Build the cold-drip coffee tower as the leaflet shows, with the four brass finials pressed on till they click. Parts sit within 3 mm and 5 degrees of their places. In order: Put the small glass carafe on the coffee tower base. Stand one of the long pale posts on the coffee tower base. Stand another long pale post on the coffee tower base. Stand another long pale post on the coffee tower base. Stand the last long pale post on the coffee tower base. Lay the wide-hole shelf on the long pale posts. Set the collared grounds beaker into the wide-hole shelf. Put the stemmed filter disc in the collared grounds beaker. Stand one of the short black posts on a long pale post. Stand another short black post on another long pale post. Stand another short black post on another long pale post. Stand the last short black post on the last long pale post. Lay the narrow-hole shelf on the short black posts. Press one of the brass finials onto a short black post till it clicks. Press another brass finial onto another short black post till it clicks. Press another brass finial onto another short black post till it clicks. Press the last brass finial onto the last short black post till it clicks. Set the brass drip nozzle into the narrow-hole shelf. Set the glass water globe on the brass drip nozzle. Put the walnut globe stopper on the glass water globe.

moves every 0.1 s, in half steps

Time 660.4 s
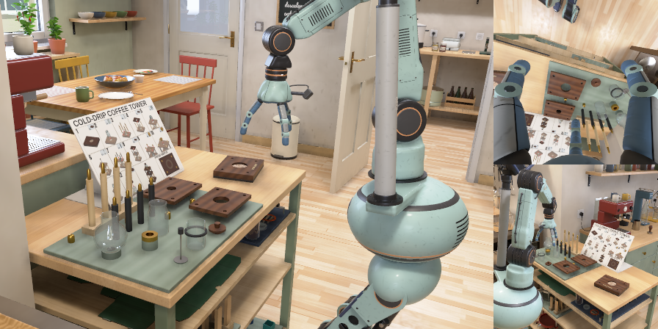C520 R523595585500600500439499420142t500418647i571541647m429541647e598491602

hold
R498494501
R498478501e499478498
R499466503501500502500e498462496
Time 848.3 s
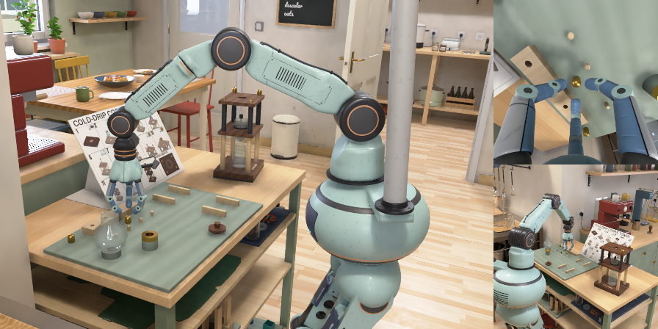C520 R423652572500600500511500401034t500475647i522512647m478512647e493538573

hold
hold
Rt500503499i496498498m504498498
Rt500510496i487493494m513493494
Rt500504499i495497498m505497498
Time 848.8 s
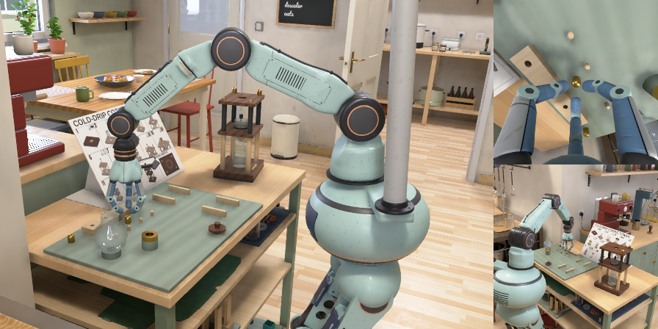C520 R423652572500600500511500401019t500481644i515509644m485509643e493538573

Rt500509496i488493494m512493494
Rt500499501i501501501m498501501
Rt500505499i493496498m507496498
R500506500t500496502i504502503m496502503
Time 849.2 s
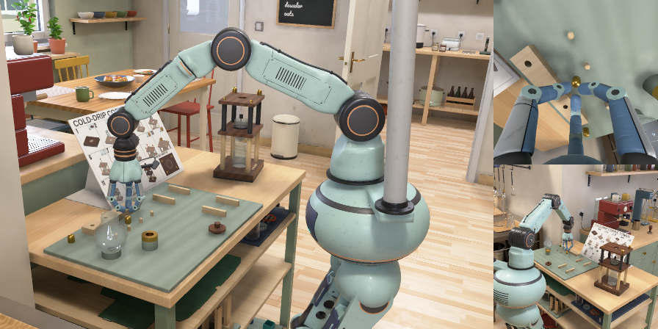C520 R423652572500600500510500401010t500485644i510506642m490506642e493538573

R499516498t500495503i507504504m493504504
R499526498
R499530498
R500524500
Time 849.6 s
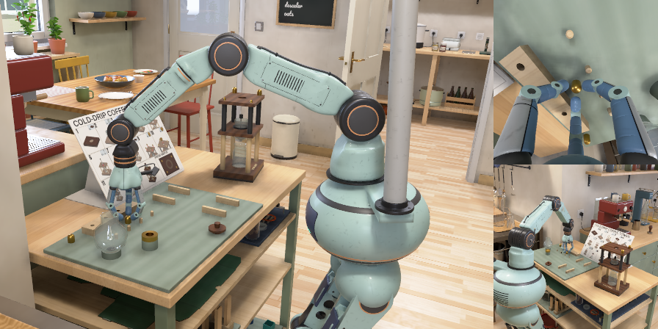C520 R422657572500600500510500401025t500479647i518510646m482510646e492541572

R502516499
R502510499
hold
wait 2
Rt500506499i496498500m508495500
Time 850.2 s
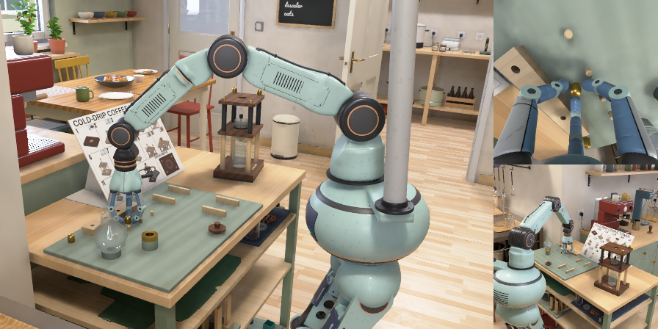C520 R423659572500600500510500401026t500479647i518510646m482510646e491542572

hold
Rt500505500i496498500m504498500
Rt500504500i496497500m503498500
Rt500499500i499499500m502499499
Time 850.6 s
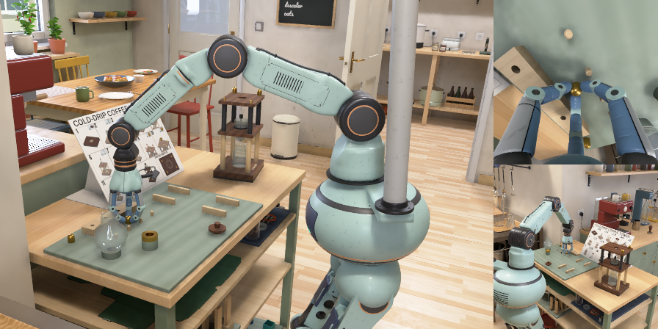C520 R423659572500600500510500401016t500484647i515509647m487507647e491542572

Rt500509495i487492493m514492492
Rt500519489i476486483m525486482
Rt500524486i471484477m529483477
R500490500t500524485i470483476m529483476
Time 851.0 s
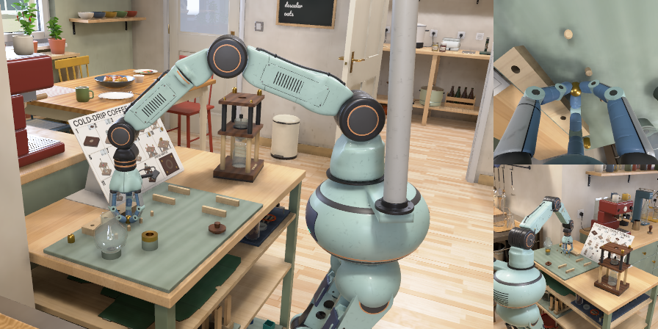C520 R423659572500600500510500401011t500486646i513507646m490506646e491542572

R500470500t500524485i470483476
R510448512500502500500m530483475
R527436532500506500500
R542432551500512500500
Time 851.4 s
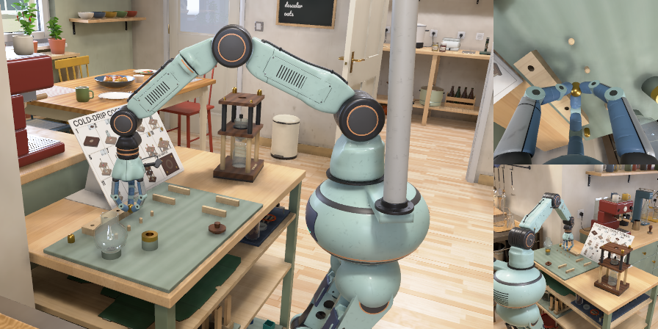C520 R425649575500600500508500400011t500486645i512508646m490506646e495534574

R555436564502516499500i470482476
R560440570502518499500
R557442570499518498500
R558442571499518498500
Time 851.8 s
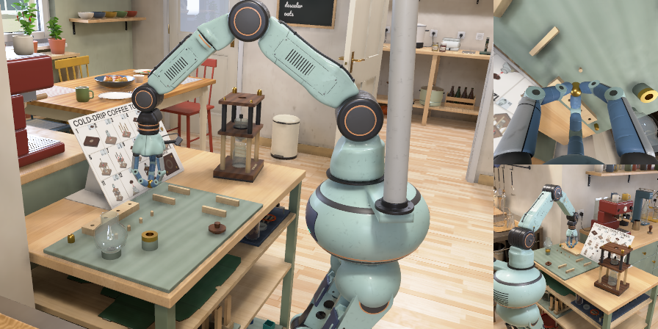C520 R437635589499600500495500400011t500486645i512508646m490506646e505518581

R560444570502518499500
R560442570502518499500
R557442570500518497500
R557442570500518497500
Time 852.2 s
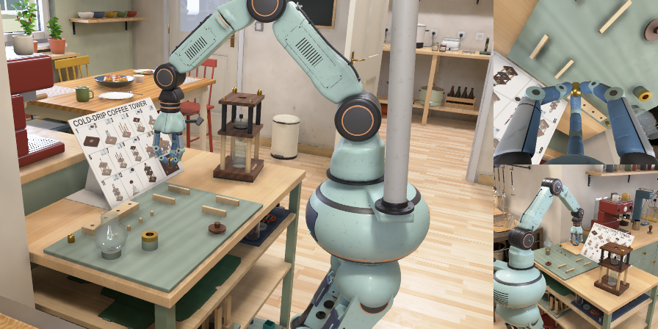C520 R450623605499600500482500402011t500486645i512508646m490506646e517507587

R558442571502518499500
R558442571502518499500
R560442570500518497500
R560442570499518498500
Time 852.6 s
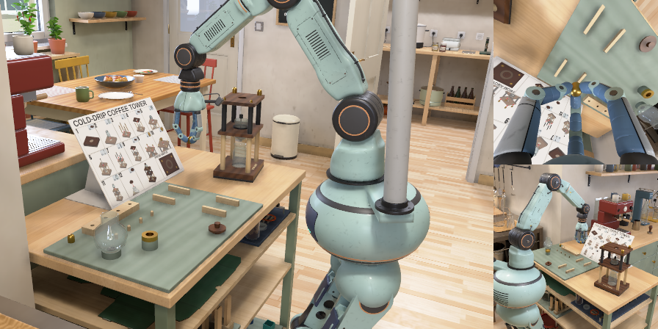C520 R463610620500600500468500405011t500486645i512508646m490506646e529499590

R557444570500518500500
R557444570502518499500
R557444570500518497500
R558446571500518497500
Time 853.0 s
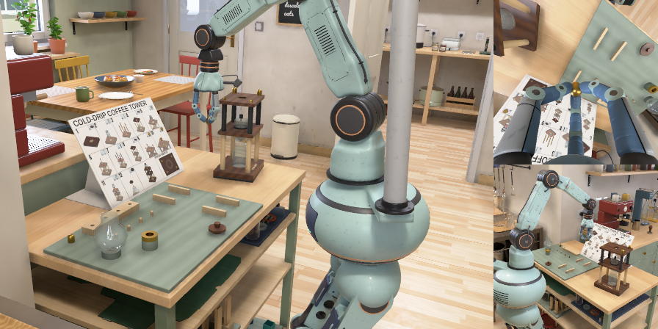C520 R476598636499600500456499410011t500486645i512508646m490506646e539494593

R560448573502520499500t500524485i471481476
R561452574502520499500
R562456576502520499500
R563462577502520499500
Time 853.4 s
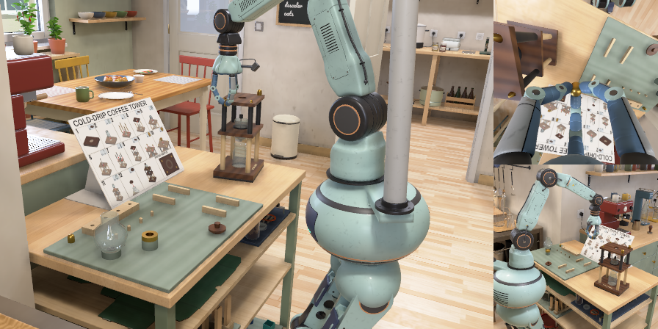C520 R489587652499600500443500418011t500486645i513507646m490506645e547492595

R565468579499520498500
R562474576499518498500
R558482571502518499500
R548494559502516499500
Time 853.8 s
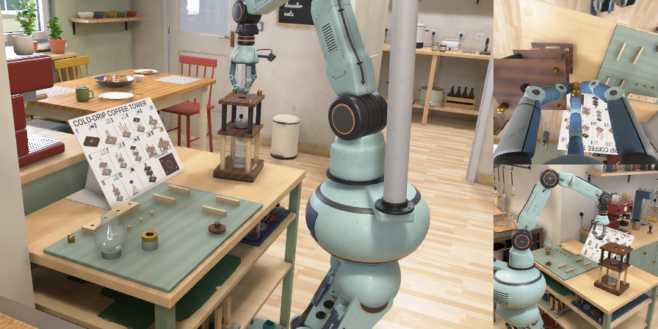C520 R503581669499600499432499427011t500486645i513507646m490506645e550492601

R537508542502512499500
R520518525502506499500
R509518511
R501514502i470481475m529483476
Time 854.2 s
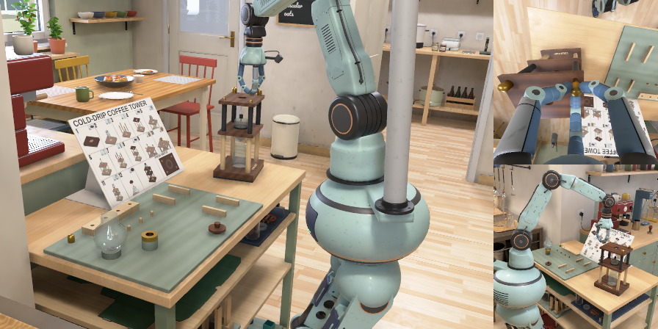C520 R508584675500600500428500431011t500486645i513507646m490506645e551493605

R500508500
R500504500
hold
hold
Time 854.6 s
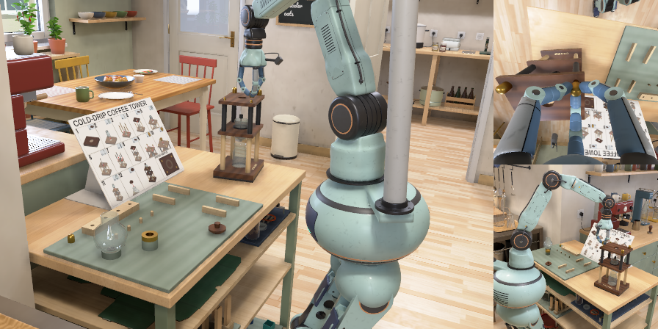C520 R508585675500600500428500431011t500486645i513507646m490506646e550493605

hold
R500508500
R498516501
R498518501
R498518501
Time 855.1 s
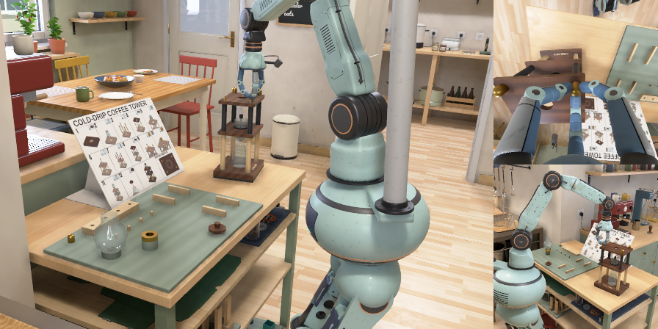C520 R508588676500600500428500431011t500486645i513507646m490506646e550494606

R500522500
R500522500
R500522500
R500526500
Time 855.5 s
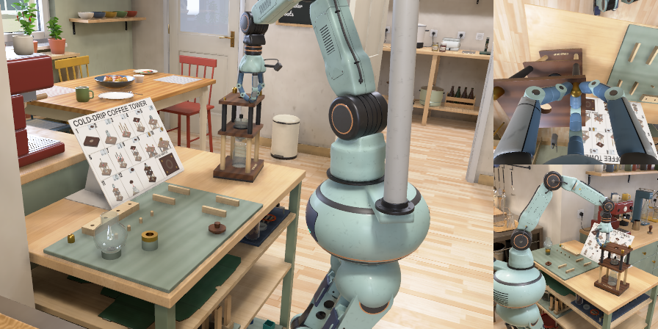C520 R508590676500600501428500431010t500486645i513507645m490506645e549494606

Ri470483476m530483475
hold
hold
R500512500
R500502500
